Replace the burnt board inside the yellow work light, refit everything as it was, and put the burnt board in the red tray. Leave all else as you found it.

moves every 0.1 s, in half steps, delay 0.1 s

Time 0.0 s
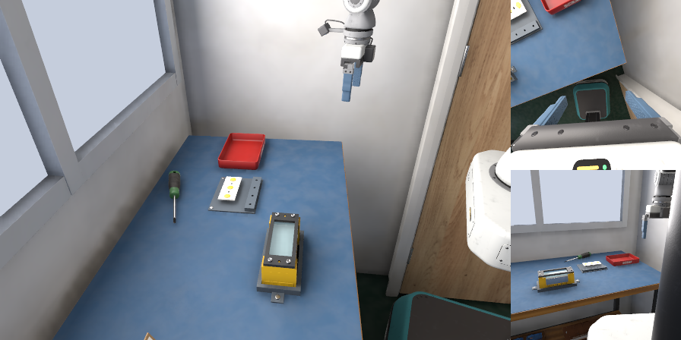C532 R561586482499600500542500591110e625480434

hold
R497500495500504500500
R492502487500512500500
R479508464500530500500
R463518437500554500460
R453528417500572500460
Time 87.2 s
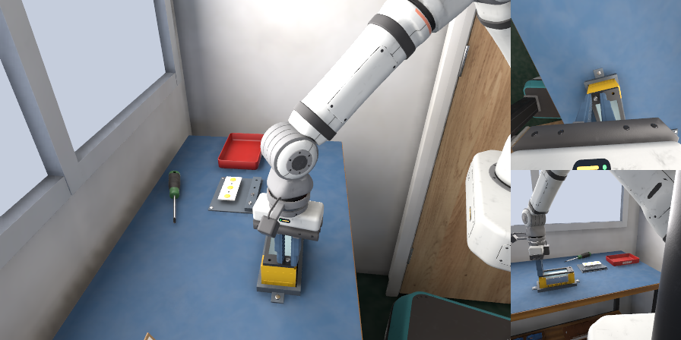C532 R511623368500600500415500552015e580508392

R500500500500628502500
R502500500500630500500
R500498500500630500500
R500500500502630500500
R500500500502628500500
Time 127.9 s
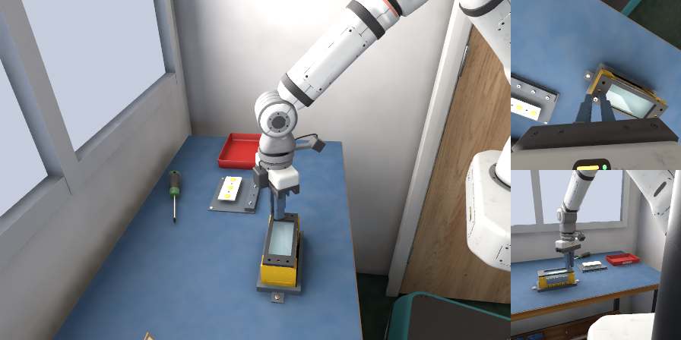C532 R507623402500600500532500405015e578506409

hold
R500500500500500500500
hold
hold
R502498500500500500485
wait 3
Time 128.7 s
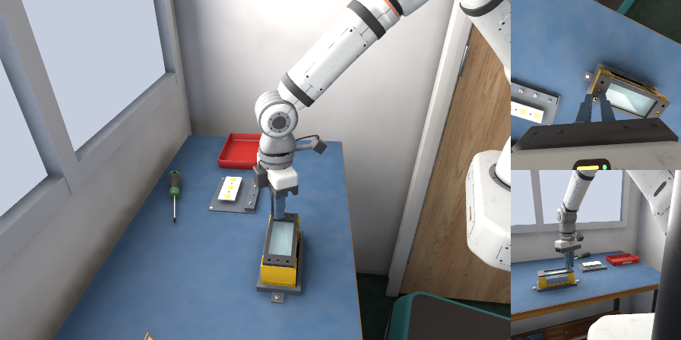C532 R508623402500600500532500405009e578505409

R500500500
hold
R500500500500492500500
R500500500500450500500
R500500500498404500500
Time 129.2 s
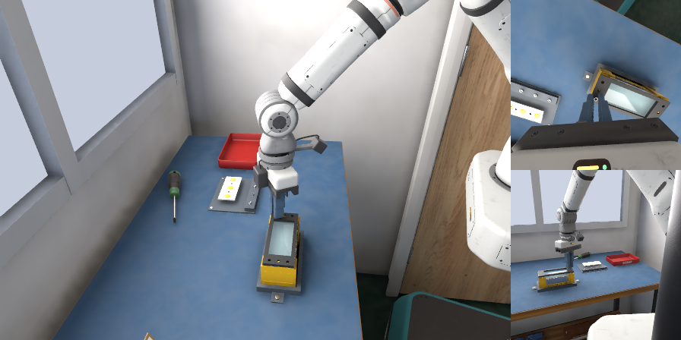C532 R508623402500600500533500406008e578505409

R500500500498376500500
R500500500498372500500
R500500500500372500500
R500500500500372500500
R500500500500370498500
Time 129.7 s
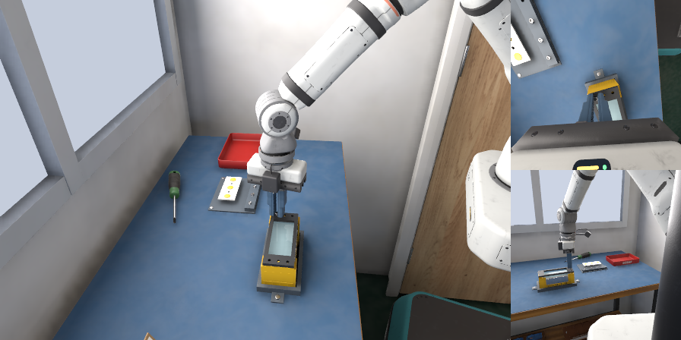C532 R507623402500600500599500486008e578505409

R500500500498370498500
R500500500498370498500
R500500500498372500500
R500500500500372500500
R502500500500372500500
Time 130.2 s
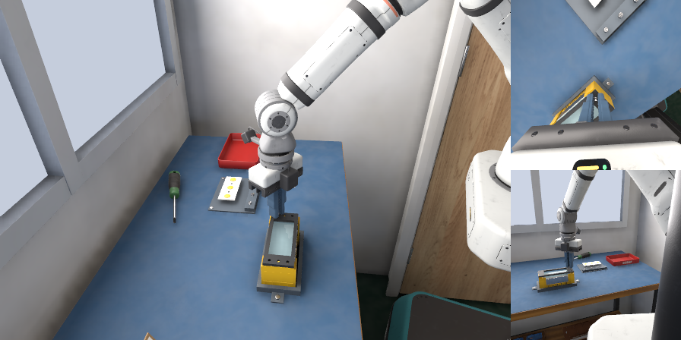C532 R507623402500600500556500583008e578505409

R502500500500370500500
R502500500500370498500
R500500500500370498500
R500500500498372498500
R500500500498372500500
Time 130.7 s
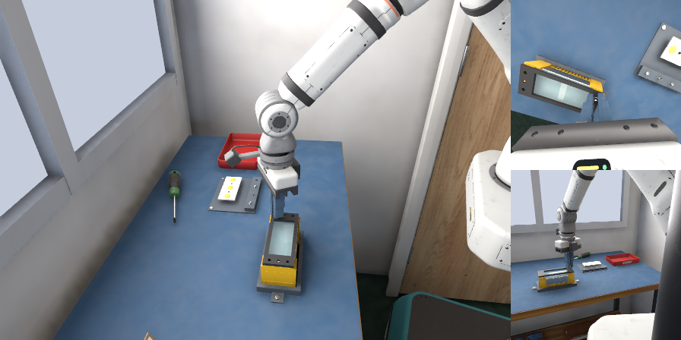C532 R507623402500600500449500586008e578505409

R500500500498370500500
R500500500500370500500
R500500500500370500500
R500500502498372500500
R500500502498372500500
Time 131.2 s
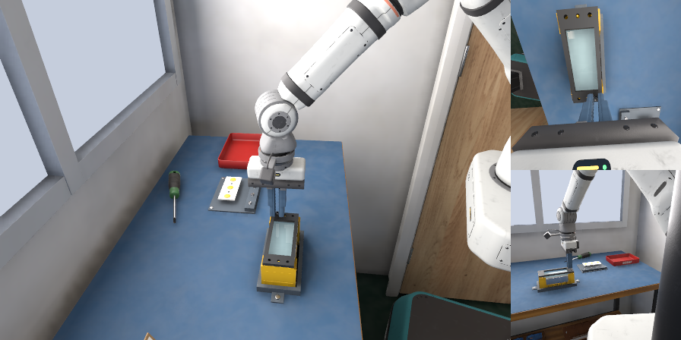C532 R508623402500600500400500491008e578505409

R498500502500372500500
R500500500500370500500
R500500500498370500500
R500500500498378500500
R500496500500420500500
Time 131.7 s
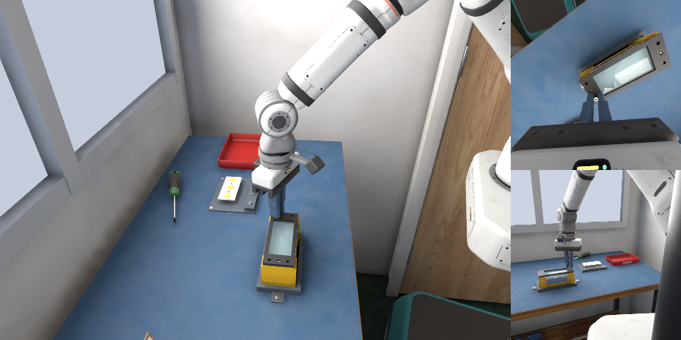C532 R508623402500600500464500407008e578505409

R500494500
R500494500
hold
hold
hold
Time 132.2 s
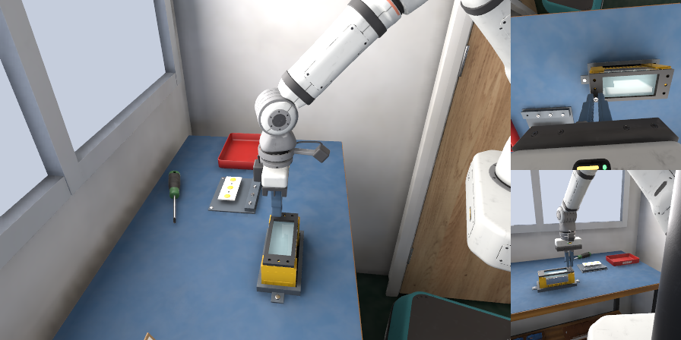C532 R507622402500600500488500401008e579505409

R500484500
R499470504500502500500
R495472521500514500500
R491486545500528500500
R484496576500548500500
R480498602500566500500
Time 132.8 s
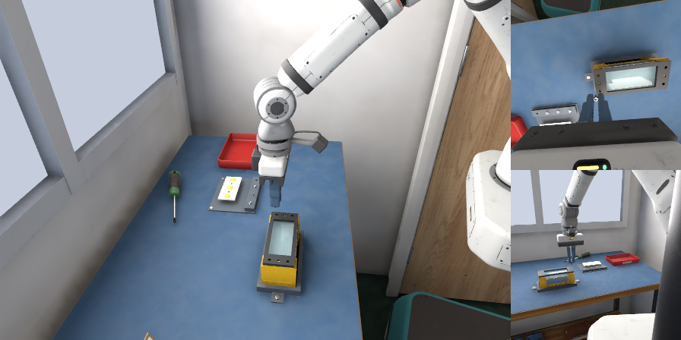C532 R506618408500600500475500403008e580504413

R477500616500574500500
R475506619500576500500
R475520619502576500500
R475536618502576500500
R476550612502572500500
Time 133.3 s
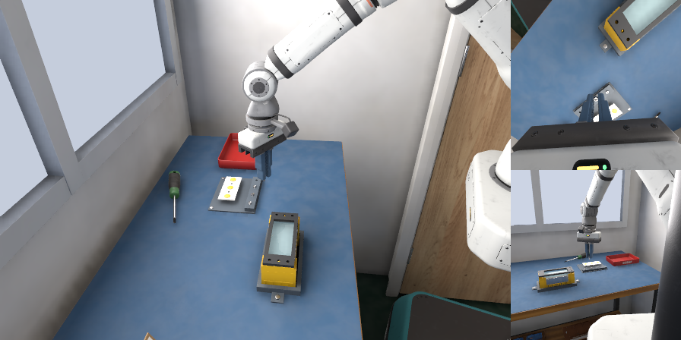C532 R500620437500600500421500438008e574510428

R478556602502566500500
R486552573502546500500
R491542541502526502500
R497524516502510502500
R499512504
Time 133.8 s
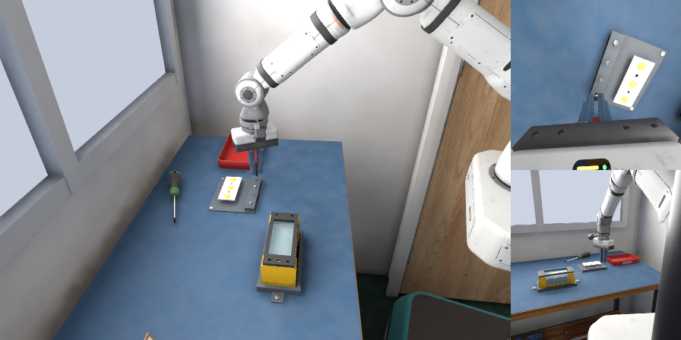C532 R496632456500600500403500476008e569520437

R500502500500500500500
R500500498
hold
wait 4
R500502500
R500504500
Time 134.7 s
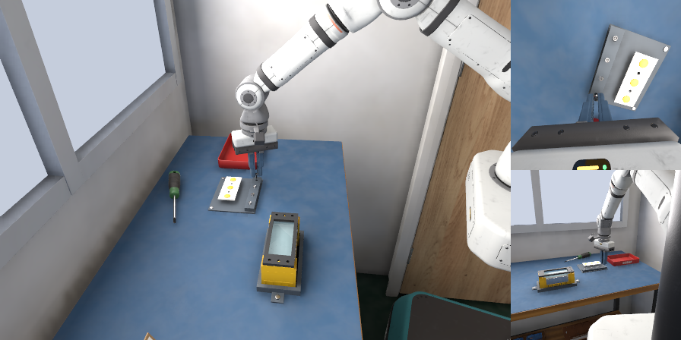C532 R496633456500600500403500476008e569520437

R500506500
R502508500
R502508500
R500510500
R500510500
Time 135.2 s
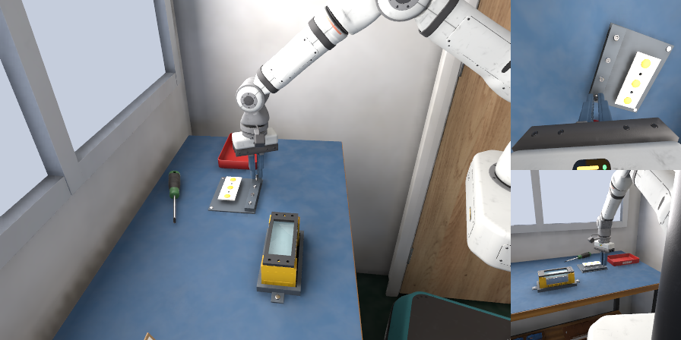C532 R496635456500600500403500476008e568521438

R500510498
R500508500
R500508500
R500508500
R500500500
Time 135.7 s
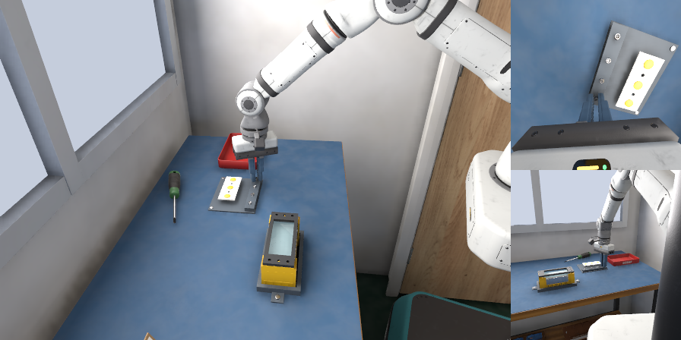C532 R496637456500600500403500476008e567522438

hold
hold
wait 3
R502500500500500500510
R502500500500500500507
hold
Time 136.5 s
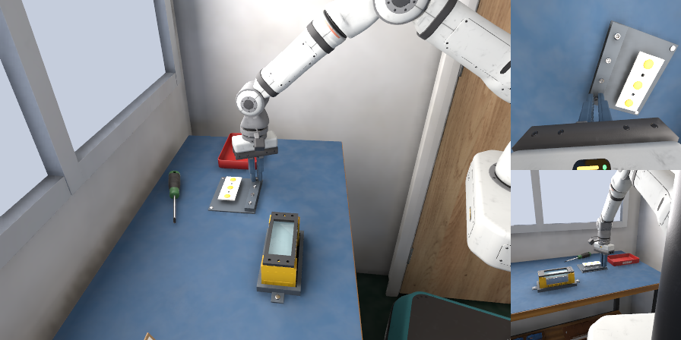C532 R496637456500600500403500476008e567522438

hold
hold
hold
R501482494500502500500
R503462484500502500540
R508432453500506500540
